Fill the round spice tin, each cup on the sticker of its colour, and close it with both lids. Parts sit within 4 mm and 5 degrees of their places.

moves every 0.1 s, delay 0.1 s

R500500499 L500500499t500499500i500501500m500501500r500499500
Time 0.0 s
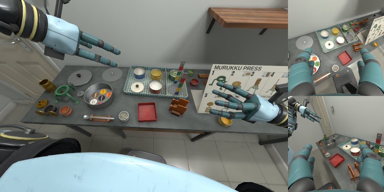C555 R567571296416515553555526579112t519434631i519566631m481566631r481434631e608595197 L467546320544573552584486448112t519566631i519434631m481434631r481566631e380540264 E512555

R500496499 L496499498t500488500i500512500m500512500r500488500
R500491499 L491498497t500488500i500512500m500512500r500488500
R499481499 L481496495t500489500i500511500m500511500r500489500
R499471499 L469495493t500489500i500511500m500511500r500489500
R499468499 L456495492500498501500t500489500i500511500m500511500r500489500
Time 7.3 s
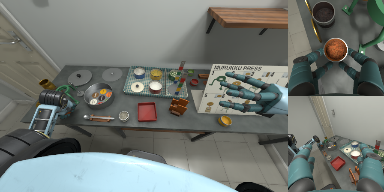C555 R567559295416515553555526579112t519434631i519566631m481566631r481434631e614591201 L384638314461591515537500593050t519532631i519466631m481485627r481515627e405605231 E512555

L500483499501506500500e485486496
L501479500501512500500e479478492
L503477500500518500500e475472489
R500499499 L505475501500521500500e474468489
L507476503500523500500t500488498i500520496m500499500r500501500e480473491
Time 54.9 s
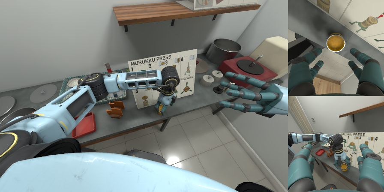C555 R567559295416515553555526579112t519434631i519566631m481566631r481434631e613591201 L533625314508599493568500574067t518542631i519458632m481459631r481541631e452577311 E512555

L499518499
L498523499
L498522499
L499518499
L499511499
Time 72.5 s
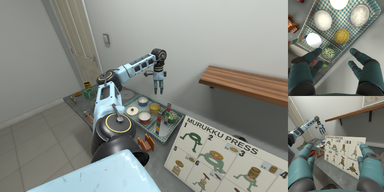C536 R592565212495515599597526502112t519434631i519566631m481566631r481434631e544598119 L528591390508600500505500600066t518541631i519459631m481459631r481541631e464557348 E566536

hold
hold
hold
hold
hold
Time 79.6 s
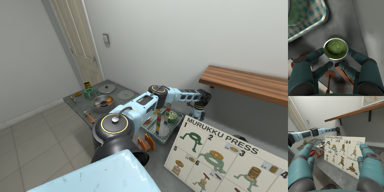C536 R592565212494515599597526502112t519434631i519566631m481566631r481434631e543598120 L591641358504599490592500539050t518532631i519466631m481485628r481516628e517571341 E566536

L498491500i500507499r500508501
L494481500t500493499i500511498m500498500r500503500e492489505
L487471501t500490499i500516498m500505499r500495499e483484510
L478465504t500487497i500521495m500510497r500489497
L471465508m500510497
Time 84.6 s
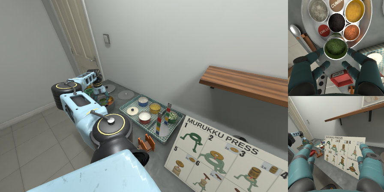C536 R593566212495515599597526502112t519434631i519566631m481566631r481434631e544598120 L423623396505599491588500547051t518532631i519466631m481477630r481523630e429558326 E566536

Lt500487497
Lt500488498i500518497m500504499r500496499
Lt500492499i500512498m500495501r500505501
L501502499502500501500t500494499i500510499m500492502r500508502
L501505498503501502500t500495499i500509499m500491502r500509502e494505493
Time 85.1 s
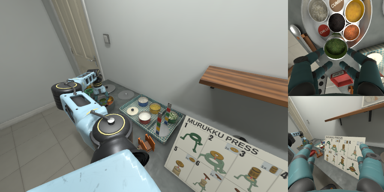C536 R593566212495515599597526502112t519434631i519566631m481566631r481434631e544598120 L423623396505599491588500547050t518532631i519466631m481482629r481518629e429558325 E566536

L502510497504501502500t500496499i500508499m500493501r500507501e493505491
L502514497t500494499i500511498m500499500r500501500e494505492
L503516496502501501500t500490498i500516497m500505498r500495498e497505495
L502516497t500487497i500521495m500511497r500489497
L501517497m500510497
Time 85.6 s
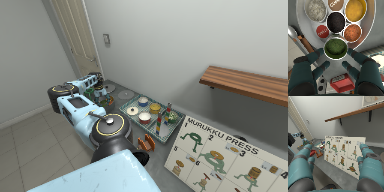C536 R593566212495515599597526502112t519434631i519566631m481566631r481434631e544598120 L423628395503600495589500546050t518532631i519466631m481478629r481522629e427559323 E566536

L500517498
L500520499t500490498i500518496m500500501r500500501
L500522500t500493499i500513498m500495502r500505502
L500521500t500495500i500510499m500492503r500508503
L501517500t500496500i500507499m500494501r500505501
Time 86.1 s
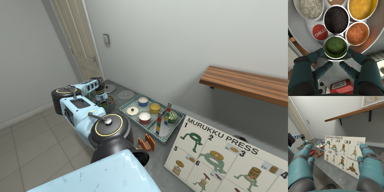C536 R593566212495515599597526502112t519434631i519566631m481566631r481434631e544598120 L423637395503600495589500546048t518531631i519467631m481483629r481518629e428562324 E566536

L500510499t500498500i500502500m500501500r500499500
Lt500500499i500499500m500504499r500496499
L500501499t500503500i500497500m500502499r500498499
Lt500505500i500496500m500498499r500502499
Lt500508500i500493500m500485501r500515501
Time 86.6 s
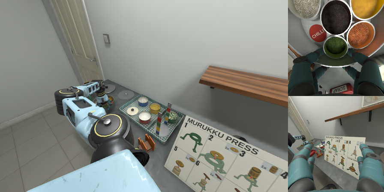C536 R593566213495515599597526502112t519434631i519566631m481566631r481434631e544598120 L423641395503600495589500546053t518534631i519465631m481482629r481518629e429564324 E566536

Lt500504500i500496500m500483502r500516502
Lt500501500i500501500m500486502r500514502
Lt500498500m500492501r500508501
Li500502500
Lm500497500
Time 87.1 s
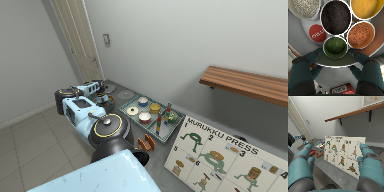C536 R593566212495515599597526502112t519434631i519566631m481566631r481434631e544598120 L423641395503600495589500546059t518537631i519462631m481465631r481536631e429564324 E566536

Lr500502500
Lr500501500
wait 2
L500494499
L500487499
L500475499
L504466499t500504500i500496500m500496500r500505500
L517465497500503500500e494488492
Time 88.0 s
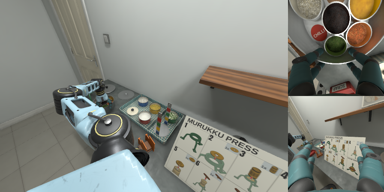C536 R593566212495515599597526502112t519434631i519566631m481566631r481434631e544598120 L423637395503600495589500546058t518537631i519462631m481463631r481537631e428562324 E566536

L534469495500506500500t500504500
L549473493500509500500
L558475493499510500500
L562475492499511499500e502493503
L564476491499511499500
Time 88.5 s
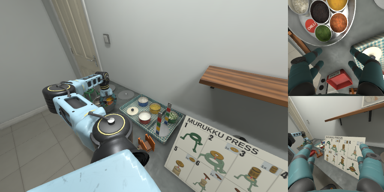C536 R593566213495515599597526501112t519434631i519566631m481566631r481434631e544598120 L437624393502600496593500538066t518541631i519459631m481459631r481541631e426557321 E566536

L564476491499511499500
L564476491499511499500
L564476492499511499500e512498516
L564476492499511499500e515501519
L564476492499512499500e520502524
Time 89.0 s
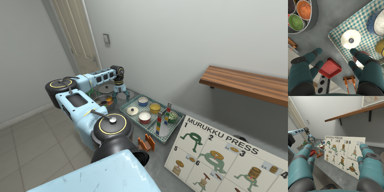C536 R593566213495515599597526501112t519434631i519566631m481566631r481434631e544598120 L464614390501600494597500522066t518542631i519459631m481459631r481541631e429554325 E566536

L564476491499512500500e522501524
L563476491499511500500e526501526
L563476491499511499500e529504527
L563476491499511499500
L563476492499511499500
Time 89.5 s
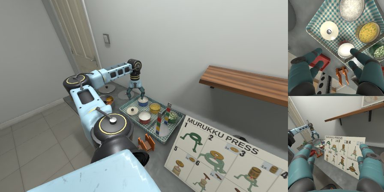C536 R593566213495515599597526501112t519434631i519566631m481566631r481434631e544598120 L491604386500600493600501506066t518542631i519459631m481459631r481541631e439555335 E566536

L563479491499511500500
L564482491499511500500
L565491490499512500500
L565501489499512499500
L562515488500511499500
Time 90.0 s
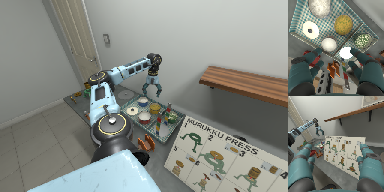C536 R593566212495515599597526501112t519434631i519566631m481566631r481434631e543598120 L519596383498600491599501489066t518542631i519459631m481459631r481541631e457557347 E566536

L559525488500510499500
L555533487500509499500
L552538486500509500500
L551540483500509500500
L550540479500509499500
